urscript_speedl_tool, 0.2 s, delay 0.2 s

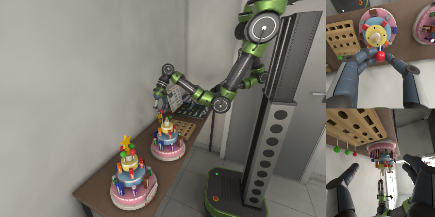R 236 512 1043, -61 57 -55, 67 0 -74, 100, tips 0 -59 146, 12 58 147, -12 58 147. L -30 403 832, 0 100 -1, -68 0 -73, 15, tips 0 16 145, 12 -15 147, -12 -15 146. Base. Camera 1514, -2 42 91, 100 5 0

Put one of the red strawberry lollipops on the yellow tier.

speedl(in_tool([0.000, 0.000, 0.000, 0.00, 0.00, 0.00]), a=5) # right
rq_move(53) # right
set_thumb([0.000, 0.000, 0.000]) # right
set_index([0.000, 0.000, 0.000]) # right
set_middle([0.000, 0.000, 0.000]) # right
speedl(in_tool([-0.007, -0.026, 0.023, -0.01, -0.04, 0.04]), a=5) # left
rq_move(254) # left
set_thumb([0.000, 0.000, 0.000]) # left
set_index([0.000, 0.000, 0.000]) # left
set_middle([0.000, 0.000, 0.000]) # left
set_base([0.000, 0.000, 0.00])
